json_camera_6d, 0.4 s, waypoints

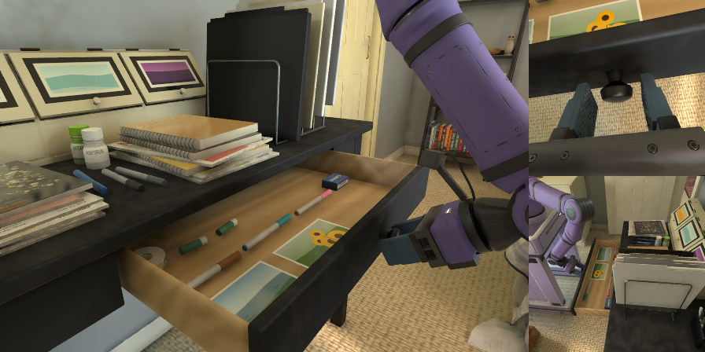R 203 101 495, -65 35 68, 62 -28 73, 50. Camera 299, -2 -94 -35
{"arm": {"position": [0.203, 0.101, 0.495], "rotation": [-0.443, -0.896, 0.034, 0.620, -0.279, 0.733], "gripper": 0.050}}

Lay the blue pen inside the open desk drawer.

{"arm": {"position": [0.204, 0.088, 0.488], "rotation": [-0.596, -0.770, 0.227, 0.627, -0.270, 0.731], "gripper": 0.050}}
